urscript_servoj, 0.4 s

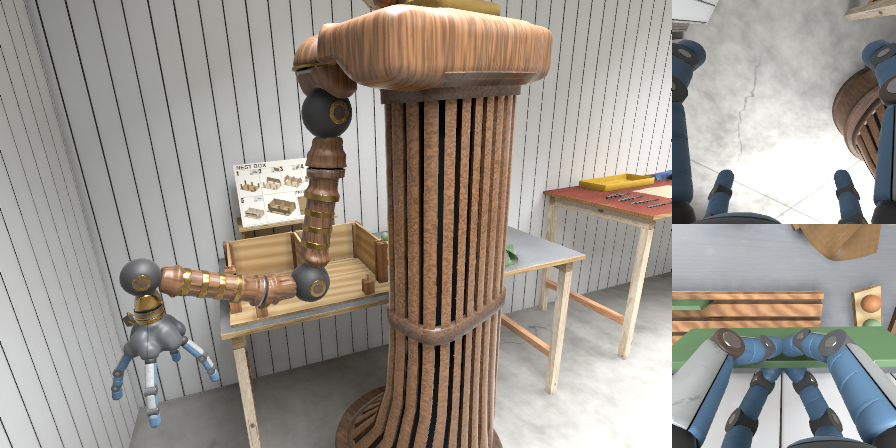R joints 96 107 -120 113 96 -57 -12, 422 -649 280, 0 0 -100, 92 40 0, 8, tips 0 -14 177, 11 -3 175, -3 13 177, -14 3 177. L joints 83 6 -3 107 0 -114 73, 160 719 80, 0 0 -100, 89 -45 0, 195, tips 0 110 179, 110 0 179, 0 -110 179, -110 0 179. Torso joints 457. Base. Camera -696 828 683, 76 -58 -30, -62 -78 -7
servoj([1.6684, 1.8753, -2.0895, 1.9787, 1.6768, -0.9874, -0.2177]) # right
rq_move(245) # right
set_thumb([0.000, -0.014, 0.177]) # right
set_index([0.011, -0.003, 0.175]) # right
set_middle([-0.003, 0.013, 0.177]) # right
set_ring([-0.014, 0.003, 0.177]) # right
servoj([1.4533, 0.1102, -0.0492, 1.8733, 0.0067, -1.9810, 1.2693]) # left
rq_move(0) # left
set_thumb([0.000, 0.110, 0.179]) # left
set_index([0.110, 0.000, 0.179]) # left
set_middle([0.000, -0.110, 0.179]) # left
set_ring([-0.110, 0.000, 0.179]) # left
set_torso([0.457])
set_base([0.000, 0.000, 0.0000])

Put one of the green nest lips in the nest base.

servoj([1.6325, 1.8928, -2.0945, 2.0650, 1.6372, -0.9698, -0.0908]) # right
rq_move(255) # right
set_thumb([-0.003, 0.013, 0.157]) # right
set_index([-0.019, 0.018, 0.151]) # right
set_middle([0.009, -0.025, 0.145]) # right
set_ring([0.026, -0.018, 0.141]) # right
servoj([1.4532, 0.1102, -0.0492, 1.8722, 0.0067, -1.9800, 1.2694]) # left
set_base([0.000, 0.000, -0.0001])
